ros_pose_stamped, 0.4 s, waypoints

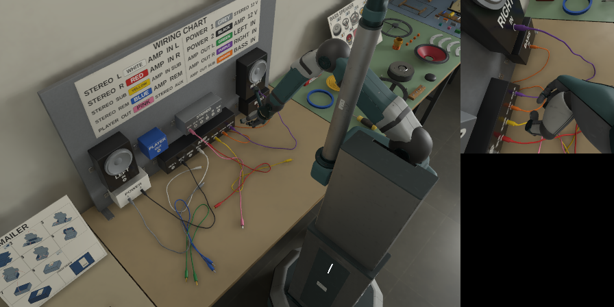R 19 621 147, -55 60 -58, 71 -4 -71, 11, tips 17 29 107, 17 65 108, 6 44 74. Base. Camera -821 -156 1326, 45 46 -77, 71 -70 0
pose: {position: {x: 0.0190, y: 0.6213, z: 0.1470}, orientation: {x: -0.719, y: -0.525, z: 0.052, w: 0.453}}
gripper: {position: 0.0105}
thumb: {thumb_x: 0.0175, thumb_y: 0.0290, thumb_z: 0.1068}
index: {index_x: 0.0174, index_y: 0.0653, index_z: 0.1080}
middle: {middle_x: 0.0064, middle_y: 0.0438, middle_z: 0.0745}
base: {forward: 0.0000, left: 0.0000, turn_left: 0.000}

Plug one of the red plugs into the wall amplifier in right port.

pose: {position: {x: -0.0878, y: 0.6640, z: 0.0709}, orientation: {x: -0.708, y: -0.527, z: 0.084, w: 0.462}}
gripper: {position: 0.0109}
thumb: {thumb_x: 0.0175, thumb_y: 0.0289, thumb_z: 0.1063}
index: {index_x: 0.0170, index_y: 0.0655, index_z: 0.1079}
middle: {middle_x: 0.0064, middle_y: 0.0439, middle_z: 0.0742}
base: {forward: 0.0001, left: 0.0000, turn_left: 0.000}
